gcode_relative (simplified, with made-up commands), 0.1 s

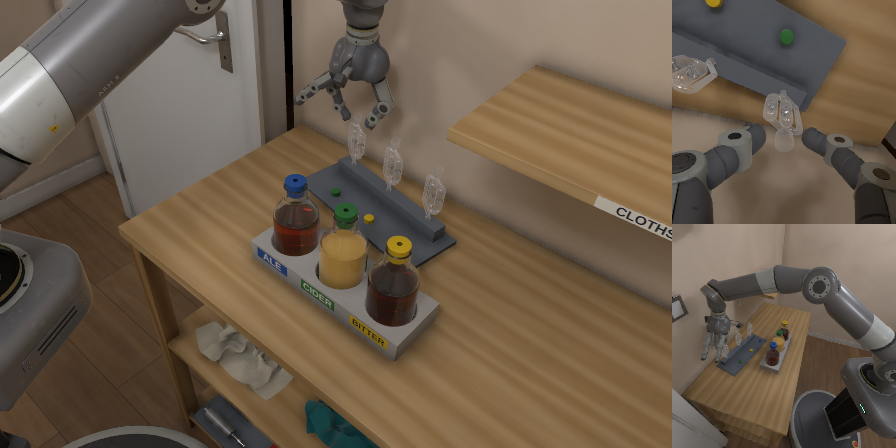R 730 -320 169, 11 1 -99, 22 97 3, 33, tips 0 -29 176, 30 125 157, 0 27 178, -30 124 158. Base. Camera -238 -528 754, 72 18 -67, 27 -96 3

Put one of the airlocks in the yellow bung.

G91 G1 X0.0 Y0.0 Z0.0 A0.0 B0.0 C0.0 S24.4
M100 (thumb) 0.0 1.0 0.0
M100 (middle) 0.0 -1.0 0.0
